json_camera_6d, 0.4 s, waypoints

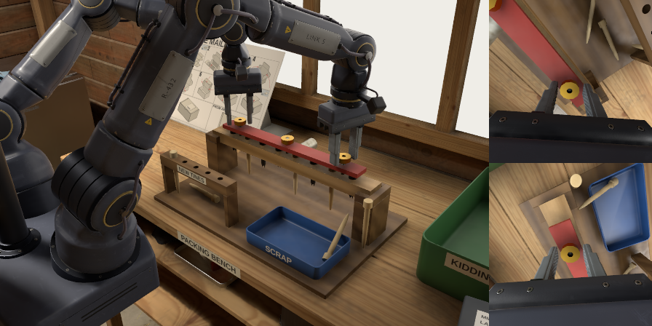R 207 -15 989, 4 87 49, -87 27 -41, 39. L -12 -109 1173, 4 87 48, -100 6 -3, 39. Base. Camera 1492, -4 -87 -48
{"right": {"position": [0.207, -0.015, 0.989], "rotation": [0.487, 0.411, -0.771, -0.873, 0.269, -0.408], "gripper": 0.039}, "left": {"position": [-0.012, -0.109, 1.173], "rotation": [0.053, 0.481, -0.875, -0.998, 0.062, -0.026], "gripper": 0.039}, "base": [0.000, 0.000, 0.000]}

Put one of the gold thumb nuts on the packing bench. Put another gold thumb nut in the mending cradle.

{"right": {"position": [0.207, -0.015, 0.988], "rotation": [-0.010, 0.488, -0.873, -0.999, 0.030, 0.028], "gripper": 0.017}, "left": {"position": [-0.012, -0.108, 1.174], "rotation": [-0.449, 0.446, -0.774, -0.893, -0.185, 0.411], "gripper": 0.017}, "base": [0.000, 0.000, 0.000]}
